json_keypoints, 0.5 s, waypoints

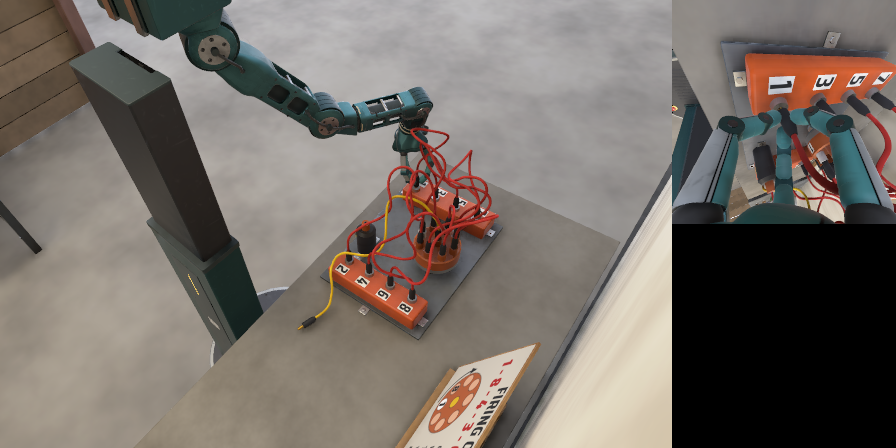R 464 -241 96, -24 -39 -89, -29 -85 45, 12, tips 0 -13 152, 15 9 151, -10 6 148. Base. Camera -409 -846 1180, 43 48 -77, 67 -73 -8
{"arm": {"points": [493.2, -194.6, 202.6, 469.0, -228.0, 88.8, 459.9, -254.7, 103.0], "thumb": [0.0, -13.1, 151.8], "index": [15.1, 8.7, 150.9], "middle": [-10.2, 5.9, 147.8]}, "base": [0.0, 0.0, 0.000]}

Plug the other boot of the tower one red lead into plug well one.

{"arm": {"points": [503.6, -177.3, 187.4, 467.6, -232.4, 86.6, 461.7, -248.0, 99.4], "thumb": [0.0, -11.7, 153.2], "index": [-3.9, -2.6, 139.6], "middle": [4.9, -2.9, 138.4]}, "base": [0.7, 0.0, -0.001]}
